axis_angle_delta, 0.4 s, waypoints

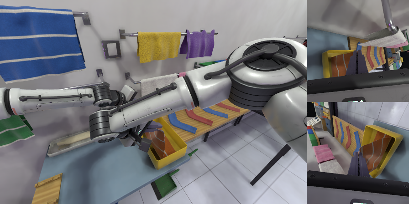R 514 -20 233, 61 -51 -60, -29 56 -77, 2. L 692 68 233, 70 -43 -57, 29 -56 78, 3. Base. Head 0 32. Camera 160 0 575, 85 0 -53, 0 -100 0

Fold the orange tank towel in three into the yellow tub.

right position: -0.8 1.4 -1.6; rotation: 0.92 0.15 0.37 0.1; gripper: 0.5
left position: -0.6 1.4 -1.6; rotation: 0.70 0.71 0.00 0.2; gripper: 0.3
base: 0.0 0.0 0.0
